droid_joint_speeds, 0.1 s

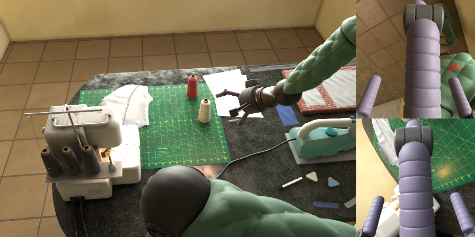R joints 57 -2 24 118 -5 -23 54, 345 -625 199, 51 -53 -68, -72 17 -67, 102. L joints -28 42 -6 68 -18 86 31, 571 -20 426, 0 0 -100, 0 -100 0, 102. Torso joints 357. Camera 586 143 971, -6 -68 -73, -100 9 0

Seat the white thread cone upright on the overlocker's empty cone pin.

[0.20, 0.51, 0.28, -0.36, -0.22, -1.10, 0.76, 0.00, 0.00, -0.01, 0.00, 0.01, 0.00, 0.00, 0.00, 0.00, 0.000]
